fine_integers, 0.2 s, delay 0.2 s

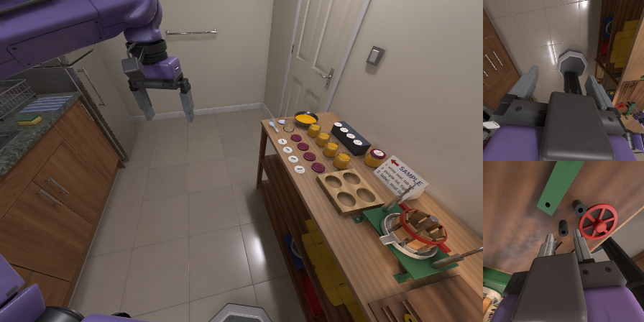R -1 -595 84, -1 0 -100, -90 44 1, 38. L 494 228 482, 0 0 -100, 0 -100 0, 94. Base. Camera 131 9 706, 70 8 -71, 11 -99 0
-92,-59541,8432,16600,-26621,-104,3796,49373,22758,48206,-31413,-10,-8,9400,0,0,0

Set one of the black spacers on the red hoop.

-64,-59662,7799,16607,-26619,-101,3796,49371,22764,48205,-31418,-11,-9,9400,3,0,-4
